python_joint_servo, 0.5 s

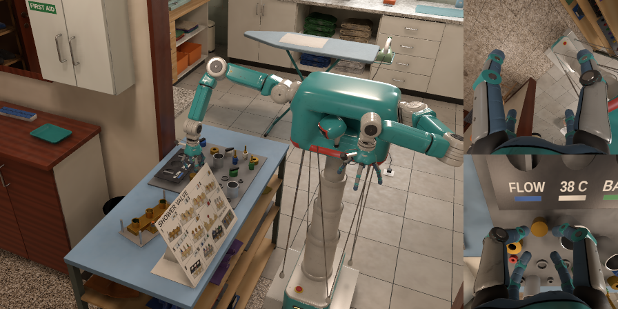R joints 10 105 -62 98 102 -37 -139, 225 -635 95, 1 -1 -100, -71 71 -1, 50, tips 0 -32 123, 31 0 123, 0 31 123, -31 0 123. L joints 88 49 -59 109 -78 102 -10, 397 140 391, 0 0 -100, 0 -100 0, 126, tips 0 73 123, 73 0 123, 0 -73 123, -73 0 123. Torso joints 559. Base. Camera 1797 226 1348, -77 -32 -55, -40 92 2
right.servo_j([0.180, 1.826, -1.089, 1.718, 1.788, -0.642, -2.433])
right.gripper.move(0.050)
right.move_thumb(0.000, -0.032, 0.123)
right.move_index(0.031, 0.000, 0.123)
right.move_middle(0.000, 0.031, 0.123)
right.move_ring(-0.031, 0.000, 0.123)
left.servo_j([1.530, 0.851, -1.026, 1.905, -1.367, 1.781, -0.169])
left.gripper.move(0.126)
left.move_thumb(0.000, 0.073, 0.123)
left.move_index(0.073, 0.000, 0.123)
left.move_middle(0.000, -0.073, 0.123)
left.move_ring(-0.073, 0.000, 0.123)
torso.move(0.559)
base.move(0.000, 0.000, 0.000)

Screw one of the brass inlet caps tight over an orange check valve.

right.servo_j([0.176, 1.749, -1.097, 1.654, 1.748, -0.635, -2.428])
right.move_index(0.032, 0.000, 0.123)
right.move_middle(0.000, 0.032, 0.123)
right.move_ring(-0.032, 0.000, 0.123)
left.servo_j([1.530, 0.851, -1.026, 1.906, -1.367, 1.781, -0.168])
